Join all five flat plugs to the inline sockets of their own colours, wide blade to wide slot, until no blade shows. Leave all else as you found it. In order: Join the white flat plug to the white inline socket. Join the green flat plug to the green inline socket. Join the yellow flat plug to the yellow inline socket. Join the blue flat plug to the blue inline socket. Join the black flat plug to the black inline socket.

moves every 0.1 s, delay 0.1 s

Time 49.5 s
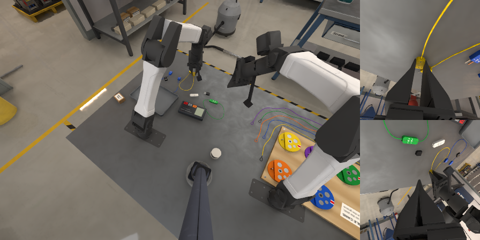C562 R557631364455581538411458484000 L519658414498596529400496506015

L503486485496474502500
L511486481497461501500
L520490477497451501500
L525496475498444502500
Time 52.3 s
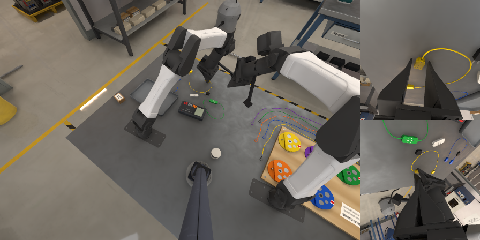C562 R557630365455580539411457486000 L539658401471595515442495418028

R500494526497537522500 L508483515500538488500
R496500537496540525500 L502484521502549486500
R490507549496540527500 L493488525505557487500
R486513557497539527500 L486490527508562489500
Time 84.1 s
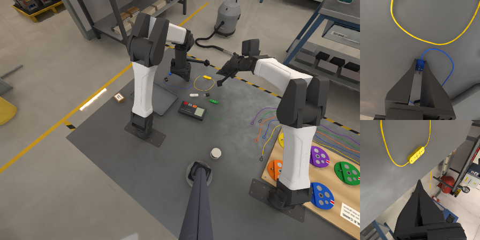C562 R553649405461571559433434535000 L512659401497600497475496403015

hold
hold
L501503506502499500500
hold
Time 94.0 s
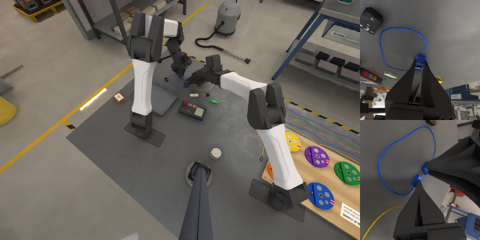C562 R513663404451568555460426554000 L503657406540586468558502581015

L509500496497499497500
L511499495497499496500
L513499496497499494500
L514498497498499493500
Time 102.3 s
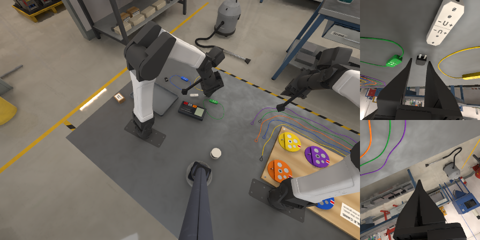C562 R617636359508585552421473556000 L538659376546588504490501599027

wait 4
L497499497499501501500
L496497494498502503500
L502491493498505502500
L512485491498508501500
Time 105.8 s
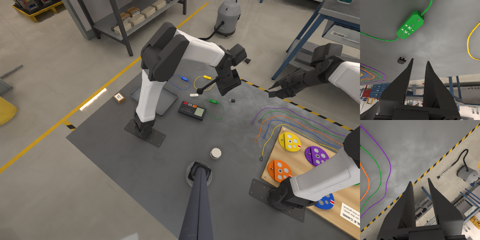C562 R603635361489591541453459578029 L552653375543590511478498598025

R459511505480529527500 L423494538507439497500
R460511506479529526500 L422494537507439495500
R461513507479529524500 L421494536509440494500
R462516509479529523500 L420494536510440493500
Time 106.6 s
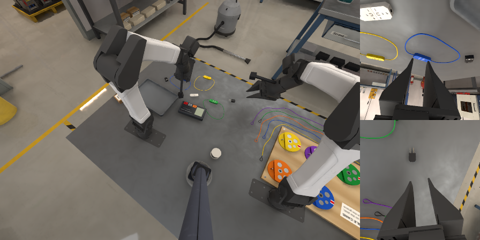C562 R583644364466592520506481598029 L506651393512585551404495529025

R478525502485512508500 L441503525508461496500
R484520502490507505500 L457508519504473499500
R490513502494503504500 L475508514501484500500
R494508502 L487508509500491500500
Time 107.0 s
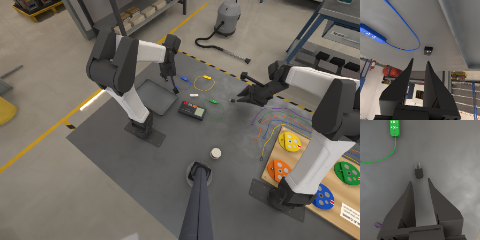C562 R574654365459591508523502597029 L483651401487580558402499480025

L495504507
hold
hold
hold
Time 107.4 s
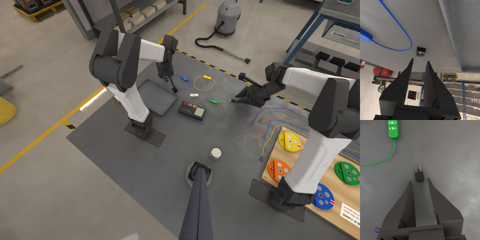C562 R573656365458590506523505597029 L480654403483581556404498474025

R497501500497500501500 L499503506500497500500
R496502499495499501500 L499507509498496500500
R495502499 L498511509497496500500
R495503499495499501500 L498512507496497501500
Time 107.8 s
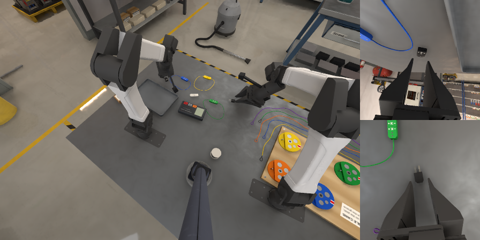C562 R573656366457590505523505597029 L480654404483581555404498473025

R495506497495499501500 L498510504
R496509498495499501500 L499508503
R497509497 L499505502499499500500
R498508498 L500502502
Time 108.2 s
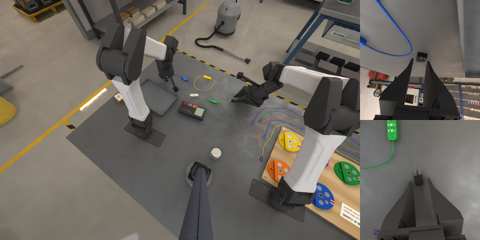C562 R572657366457590501522509597029 L479658405481583552404496471025

hold
hold
R499502499499500500471 L501499502501499499475
hold
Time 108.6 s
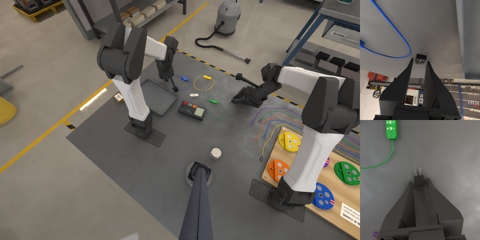C562 R572659366457590499522511597029 L479658405481584551404496471025

hold
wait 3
R499497495498498501500 L501498498499499499500
R498491493499496501500 L502496494497499498500
R496482496507489501500 L506492488495499495500
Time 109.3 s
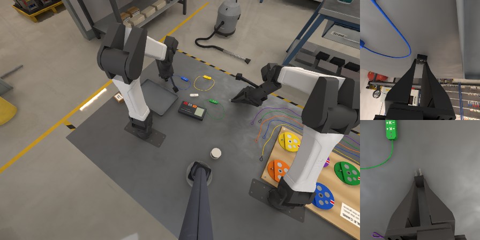C562 R572659366457590499522511597015 L479658405481584551405496471015

R493473500517481501500 L512488480491499491500
R487464502527471501500 L522485470487498483500
R482459501534463501500 L531484461483497475500
R476458499539456499500 L538483452478495470500
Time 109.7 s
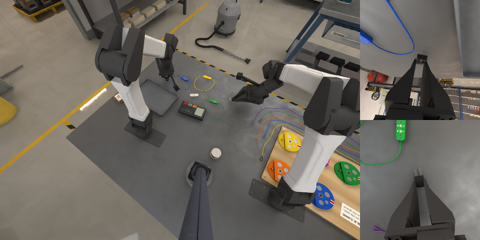C562 R571653365457590502511502599015 L481655403485586548405500470015

R473459496542453498500 L543483447474493466500
R472461496543451496500 L545483445471491466500
R472465496545451495500 L546482444468489466500
R472468497546451494500 L546481445467488468500
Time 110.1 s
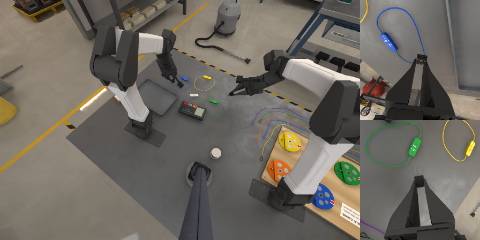C562 R563641364454587516472469591015 L491650392508594533409520465015

R472471497546451493500 L546480447465487469500
R472473498547452492500 L545478449464487471500
R472474499548453491500 L544477452463486472500
R472474499548454490500 L544476455463485474500
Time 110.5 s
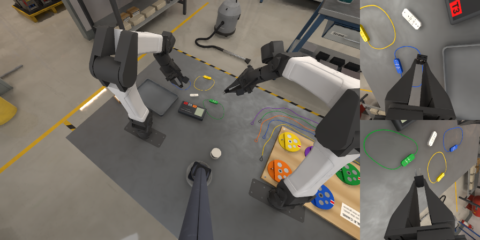C562 R555632362449581529437442552015 L503646379533594508420532449015

R471472500550455489500 L544475457462485475500
R470471502552456488500 L543474459461485477500
R470471502553457488500 L542474462461485478500
R469472504555459487500 L539476463461486481500
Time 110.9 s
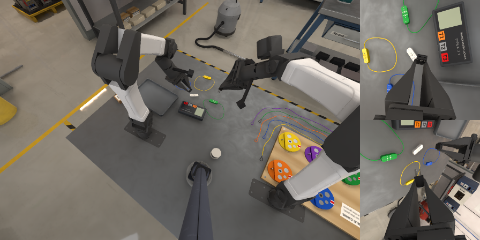C562 R546625359442572538421438495015 L514641367553584484434528430015

R468473504556460487500 L536479464463488484500
R468476503556462488500 L529484469469491488500
R468478502555465489500 L521489475476494492500
R470486499548470491500 L514492484
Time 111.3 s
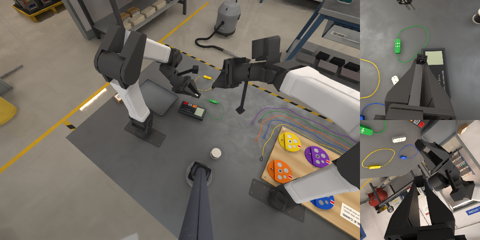C562 R537620356433559545428462442015 L523637355566566464444510417015

R474493497539476493500 L508494492491498496500
R481501497527483496500
R489507498
R494507499510494499500
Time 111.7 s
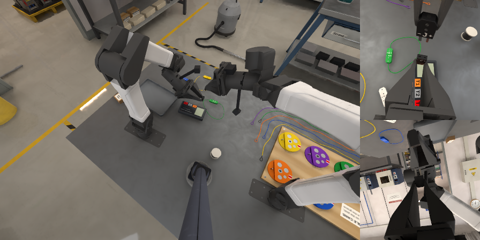C562 R529620353425548546445492417015 L526636351569559458447502415015

R497504500 L502498500
R498499501
hold
hold
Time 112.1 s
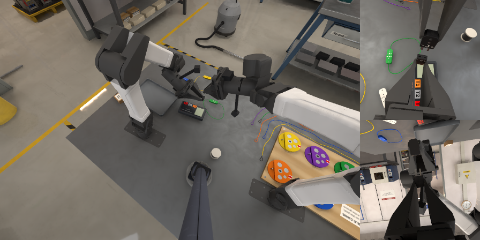C562 R529623352424547545448498415015 L526635351569559458447502415015

R498501501501499501500
R497506501500500502500
R498510500
R498513499499500502500
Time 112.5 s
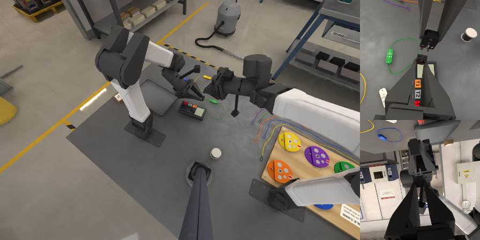C562 R529623352424546546448499415015 L526635351569559458447502415015

R498511499
R497507500
R497504500500499502500
hold
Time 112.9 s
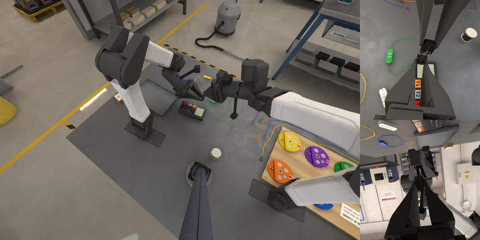C562 R529627352424547545448497415015 L526635351569559458447502415015

hold
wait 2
R500502500500499500500 L501499500499500500500
R501505500501499498500 L500499500500500500500
R501505500500499498500
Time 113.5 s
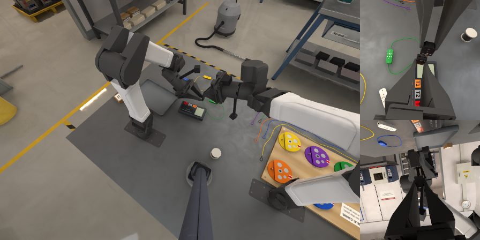C562 R529628352424546545448497415015 L526635351569559458447502415015

R501505499499499499500
R501507499497500499500 L500498500500500499500
R501509498496501499500 L501497500499500499500
R501510496495501498500 L502495500499500497500
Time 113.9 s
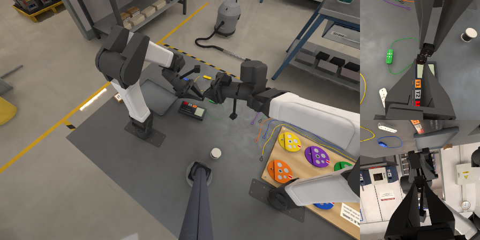C562 R529629352424547545448498415015 L526635351569559458447502415015

R502511495495501498500 L503492499498500496500
R503511495494501498500 L503490499
R504512494 L503489499497500495500
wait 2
R503506498497502499500 L502493499498500496500
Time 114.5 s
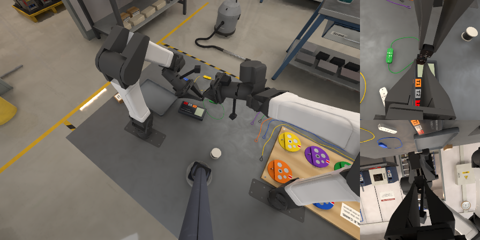C562 R529629352424547545448497415015 L526636352569560458447502415015

R504502502500503501500 L501496500499500498500
R507505503500504500500 L501495500499500497500
R509509502499505499500 L502493499
R510511501498505498500 L503492499498500496500
R510511500498505497500
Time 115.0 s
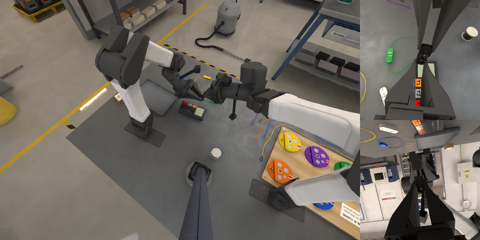C562 R529630353424546546447497415015 L526636352569560459447502415015

hold
R509510499497504496500
R509510499
hold
R509512498495504496500 L503491499497500495500
R511522491491503494500 L505484499496500492500
R513533484486503493500 L507476498494500488500
R517545476482504490500 L509467497492500484500
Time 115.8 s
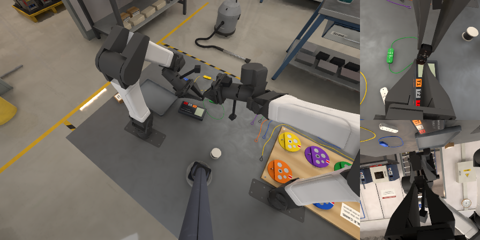C562 R530630353424545547446498416015 L526636352569560459447503415015

R520554469477505488500 L510460496490500480500
R523559464474505486500 L511456495489500478500
R525561461471505485500 L511452495488500476500
R525559460 L511452495488500475500
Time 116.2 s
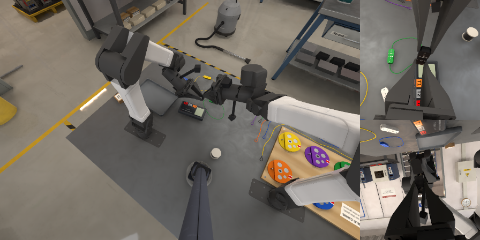C562 R530633353425546547446498416015 L527635352570559459447503415015

R524554462473505486500 L510454496488500477500
R517538472480504490500 L508467496491500483500
R509521485488502495500 L505482497495500490500
R501501496497500500500 L500498499499500499500
R495482506506498504500 L496512500502500506500
R494479508507498505500 L495514501503500507500
R495483507
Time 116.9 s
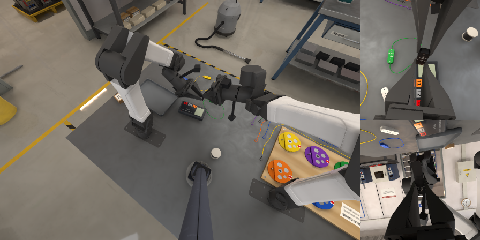C562 R529632353424544547446498416015 L526635352569559459447503415015

R499493505503499501500 L497507501502500504500
R502501502500500499500 L499502500500500501500
R502503501 L500500500500500500500
R502503500499501499500
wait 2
R501500501500500500513
R501499501
hold
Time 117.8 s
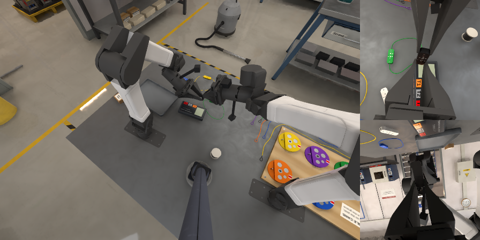C562 R529632353423544547447497415016 L526635352569559459447503415015

R501499499
R505497496
R510495491500499500500
R517491486
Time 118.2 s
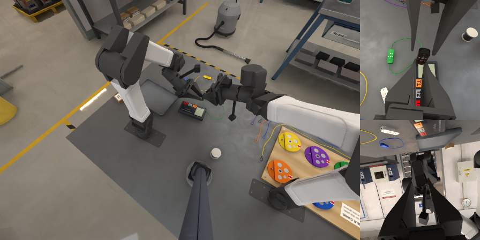C562 R530631353423544547447498415028 L526635352569559459447503415015

R520489482499498500500
R516492483
R509496487
hold
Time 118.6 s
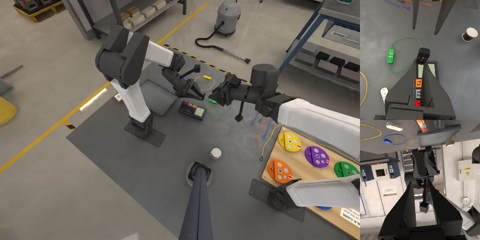C562 R535627350423543548446498416028 L526635352569559459447503415015

hold
L493507501507504503500
L485513504515508506500
L475519517528512509500
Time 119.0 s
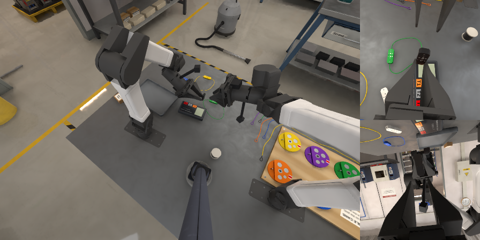C562 R536628349423544547447497415028 L526636352569560459446504416015

L465523532539515512500
L456524546547516515500
L449525555551517519500
L443525560552517524500
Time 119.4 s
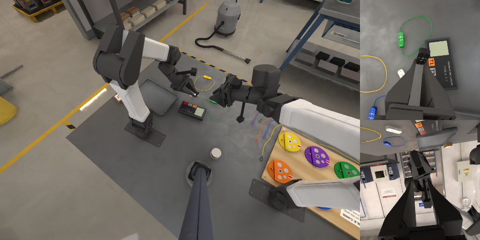C562 R536628349423544547447497415028 L518640361560576476438525426015

L441525564552517529500
L439522568551516533500
L437519573550515537500
L435515576548513540500
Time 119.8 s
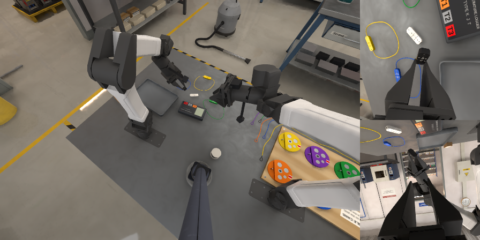C562 R536628349423544547447497415028 L503646377539592508422538450015

L434512578546511543500
L436511574541508544500
L441509567535505542500
L452512552525503535500
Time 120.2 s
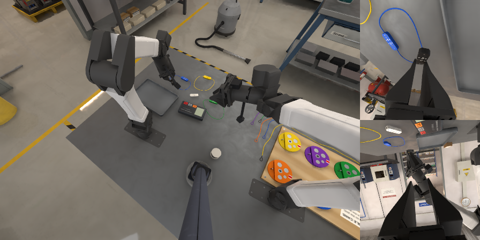C562 R536628349423544547447497415028 L487651395508591541407521471015

L465515537515502527500
L478516523507501518500
L487516514502500512500
L493512508500500507500
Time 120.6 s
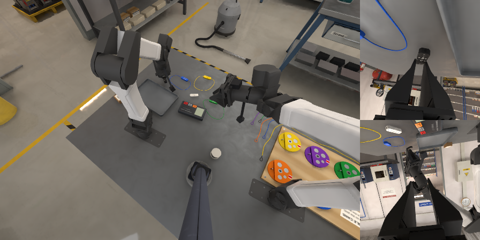C562 R536628349423544547447497415028 L477656404487584553403501474015

L496508505
L497503505
L498501504501500502513
hold
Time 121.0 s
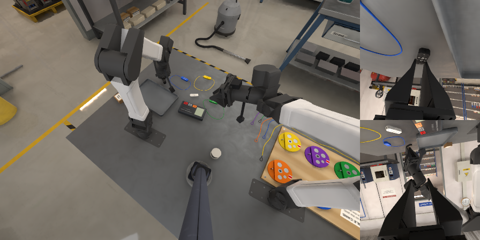C562 R536628349423544547447497415028 L476659405483584552403497474015

L499501502500500501500
L498500502
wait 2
L498499497499500501500
L497497493497500502500
L496490487495501502500
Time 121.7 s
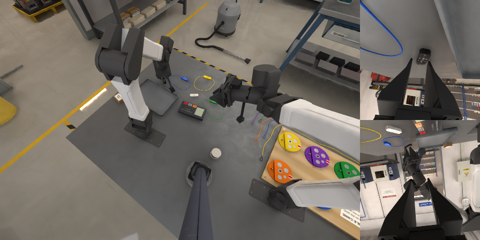C562 R536628349423544547447497415028 L476659405483584552404497474028

L494481482493502502506
L492468480493502502500
L490459479493502502506
L490453483496502501500
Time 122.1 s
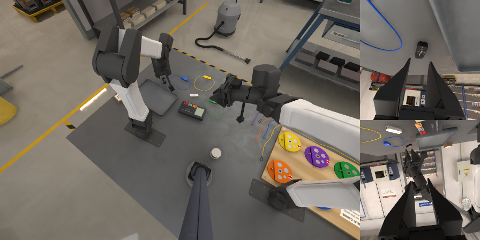C562 R536628349423544547447497415028 L475654404483585551403496474034

L491452488498501500500
L493462492499501499500
L496474494499501499500
L498487494
